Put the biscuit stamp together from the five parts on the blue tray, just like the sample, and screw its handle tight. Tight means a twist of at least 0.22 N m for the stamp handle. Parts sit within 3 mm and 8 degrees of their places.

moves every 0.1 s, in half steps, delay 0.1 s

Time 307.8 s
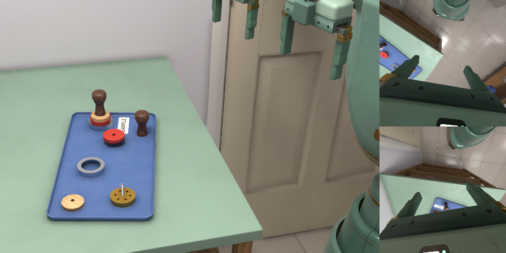C532 R530637576500600500560500420110e559567641 L557615486501600501560500420110e614565443

hold
B501500500
B505501500
R500500500 L500500500 B510503500
B514504500
B518505500
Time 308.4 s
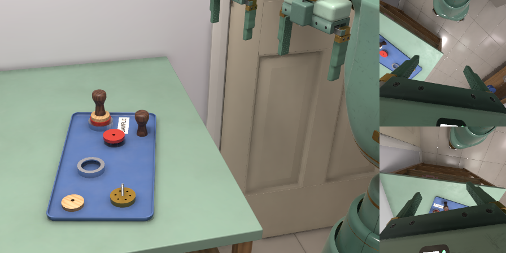C532 R527637573500600500560500420110e556567638 L555615483501600501560500420110e611565440

B521506500
B524507500
B527508500
B528508500
B528508500
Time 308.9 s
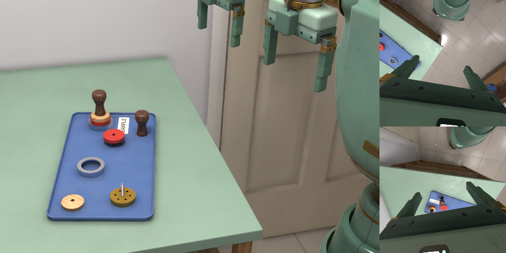C532 R520637563500600500560500420110e550567630 L547615473501600501560500420110e605565431

B528508500
L502498501 B527508500
B524507500
B521506500
B518505500
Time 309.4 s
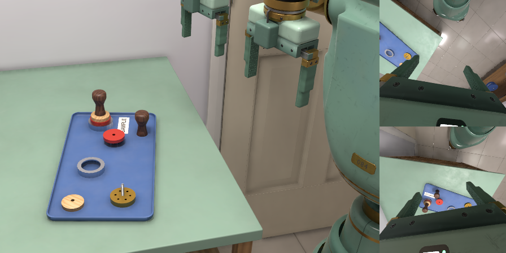C532 R511638551500600500560500420110e541567618 L538615461501600501560500420110e596565419

B514504500
B509502500
hold
hold
hold
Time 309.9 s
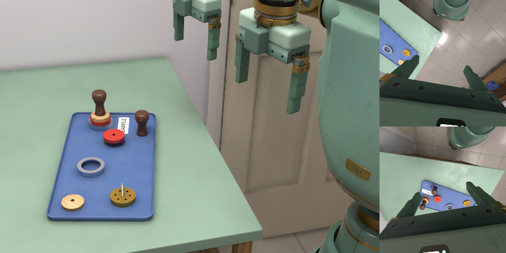C532 R508638547500600500560500420110e537567612 L535615457501600501560500420110e592565414

hold
hold
hold
R499500502498506499500
R492500502496516500500e500516509
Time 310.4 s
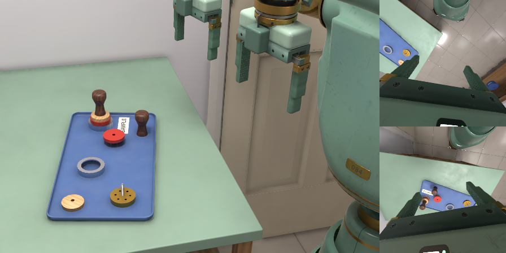C532 R508638547500600500560500420110e537567612 L535615457501600501560500420110e592565414

R483502502491526500500e497530514
R476506503489536496500e494542519
R469510503487546495500e489552519
R466514500486556492500e485564519
R462518495486562488500e477572513
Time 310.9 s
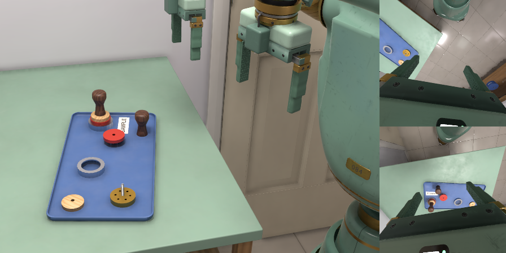C532 R501639548502599490530490405110e535576617 L535615457501600501560500420110e592565414

R459524487486564483500e470576504
R458530477488568480500e462580495
R458532468494568478500e452576483
R460530457498564478500e444564469
R460528448503562479500e440556456
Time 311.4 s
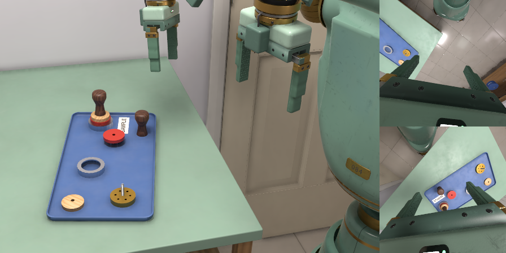C532 R490646542509597477466481408110e526597616 L535615457501600501560500420110e592565414

R461522442507560479500e439542446 Le499500502
R462514440514558483500e438524438
R462504440517554489500e441502433
R464498446521552495500e448492433
R463488452522550501500e456482435
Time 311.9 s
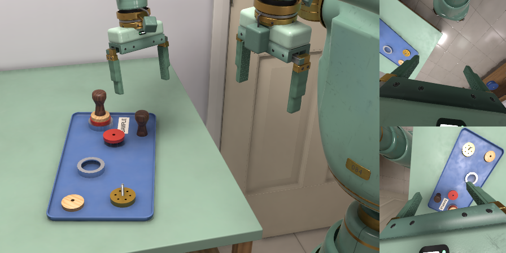C532 R479651526512598482421499439110e510606601 L535615457501600501560500420110e592565414

R465482460520546504500e463474439
R469478469518540508500e471468445
R472476476516534509500e480468457
R477478483513528509500e488472468
R485482490510520508500e491480475
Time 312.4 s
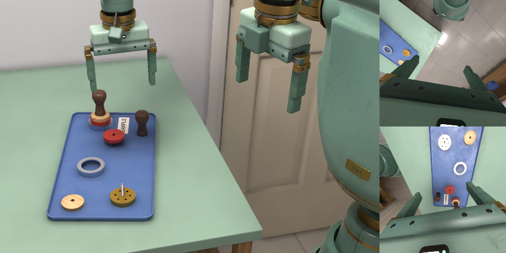C532 R470646517503600496404502474110e500599585 L535615457501600501560500420110e592565414

R489488494506512506500e496486486
hold
R500498500
R502498501500500500500
hold
hold
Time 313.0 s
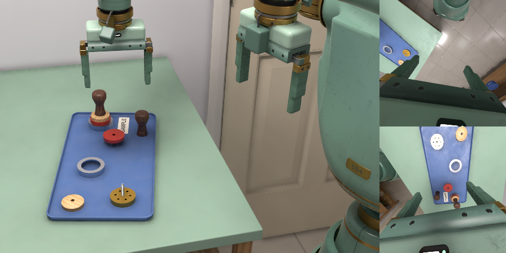C532 R468644516500600500402500482110e499596581 L535615457501600501560500420110e592565414

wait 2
R502498501e500504500 L500504500e500504500
Re498508499 L500512500e498510499
R501498498e497512501 L500520500e497516496
R501496498e496516500 L500526500e497520496
Re496520500 L503530499e496528495
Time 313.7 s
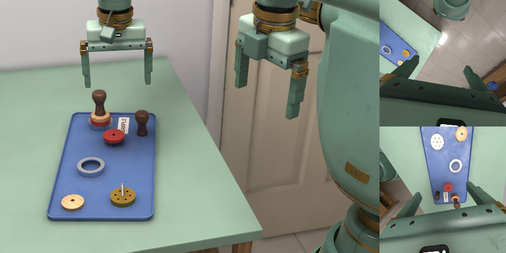C532 R468644516500600500402500482110e499597581 L535619457501600501560500420110e591567414

Re496522500 L503534499e495532493
Re494522499 L500536500e493536492
Re495524497 L500538500e491538491
Re495526497 L502540501e491538491
Re495524497 L502538501e491536491
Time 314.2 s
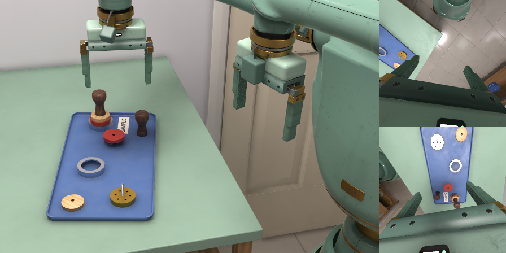C532 R468644516500600500402500482110e498603581 L535629457501600501560500420110e590576411

Re495522497 L502536501e491536491
Re495522497 L502534501e493534492
R503500499500500500500e496520495 L502528501e495530493
Re496516495 L503522499e494524494
R500500500 L503516499
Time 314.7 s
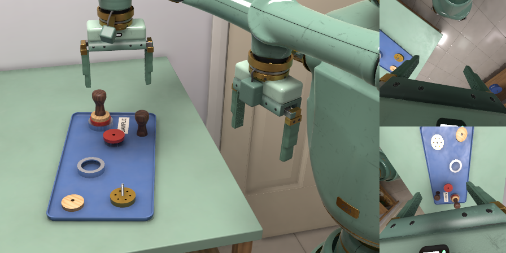C532 R468644516500600500402500482110e496609580 L535638457501600501560500420110e588585409

Re496508498 L504510502e496510498
Le498506499
hold
hold
hold
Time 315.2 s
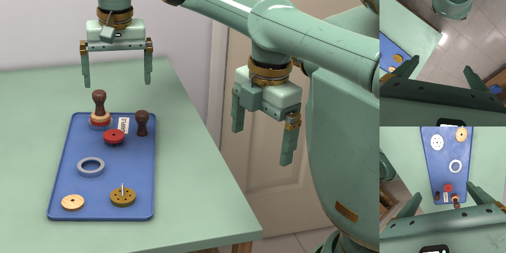C532 R468644516500600500402500482110e496611579 L535640457501600501560500420110e587588408

R496512498500500500465
R489530494
R480552491
R472568489
R467578489
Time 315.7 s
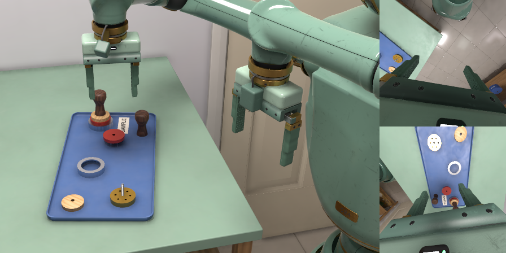C532 R465652514500600500402500482075e495614578 L535640457501600501560500420110e587588408

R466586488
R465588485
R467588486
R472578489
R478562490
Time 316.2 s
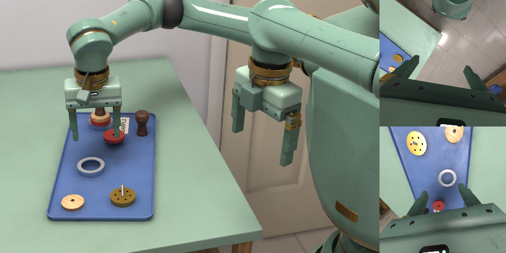C532 R456676510501600500402501482075e491623574 L535640457501600501560500420110e587588408

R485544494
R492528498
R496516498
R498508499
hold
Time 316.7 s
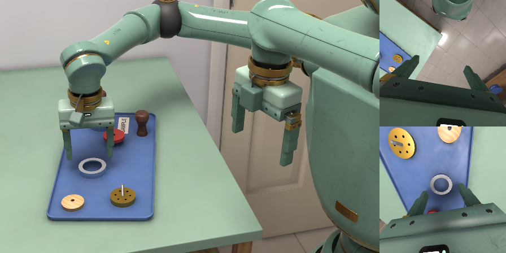C532 R453685509500600500402500482075e490628572 L535640457501600501560500420110e587588408

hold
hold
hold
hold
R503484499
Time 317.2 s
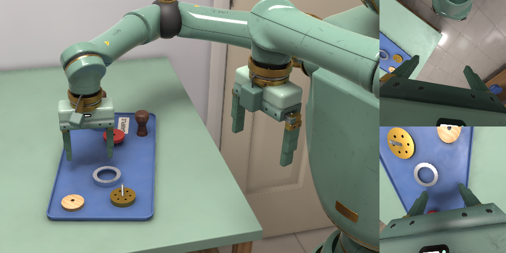C532 R453685509500600499402500482075e490628572 L535640457501600501560500420110e587588408

R503464499
R504440497
R508424493
R517426486
R524442481
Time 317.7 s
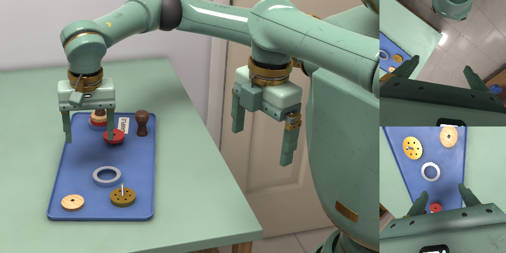C532 R454672508500600499402500482075e490623571 L535640457501600501560500420110e587588408

R526484478
R525530480
R520564484
R515578490
R509580496
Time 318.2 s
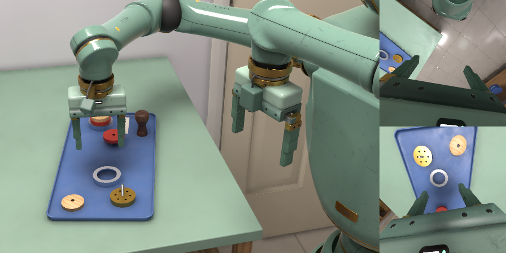C532 R460676503500600500402500482075e490624569 L535640457501600501560500420110e587588408

R505574498500500500500
R503556499
R500536500
R500520500
R502512501
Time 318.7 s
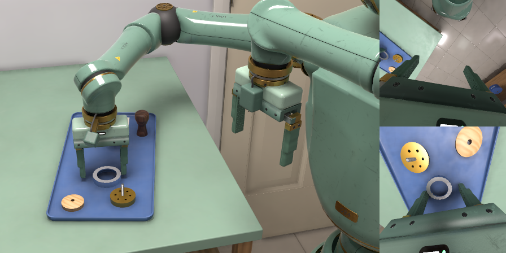C532 R461692502501600500402500482075e490632569 L535640457501600501560500420110e587588408

hold
hold
R500498500500500500460
R500498500500500500460
R500500500500500500460
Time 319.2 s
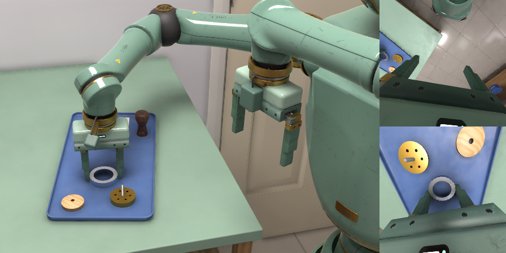C532 R461693502500600500402500482057e490632569 L535640457501600501560500420110e587588408

R502500501500500500490
R502500501500500500490
R502498501500500500490
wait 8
R503484499
R504470497
R507454492
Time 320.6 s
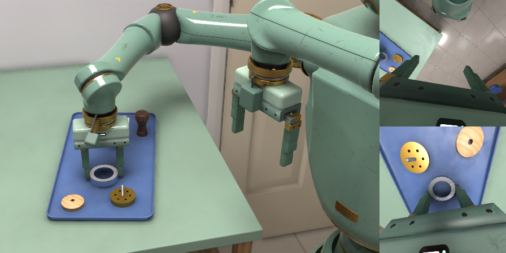C532 R461691502500600500402500482057e490632569 L535640457501600501560500420110e587588408

R513444480
R529450456
R542466436
R542484436
R534496446
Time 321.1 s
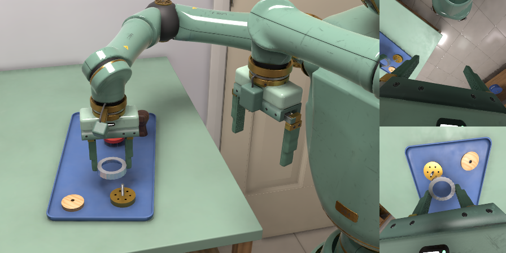C532 R468680492500600500402500482057e488627563 L535640457501600501560500420110e587588408

R524504465
R514506478
R508508490
R504508497
hold
